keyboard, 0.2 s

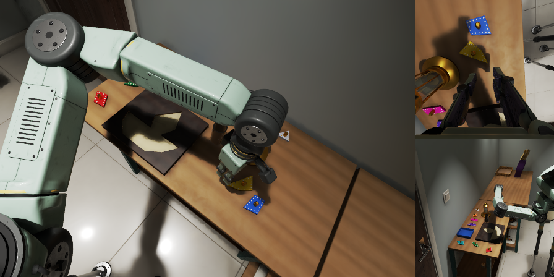R 113 518 186, 0 100 0, -76 0 -65, 34. Base. Camera 603, 9 88 47, 99 -10 0

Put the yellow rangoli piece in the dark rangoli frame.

> d15 w1 e1
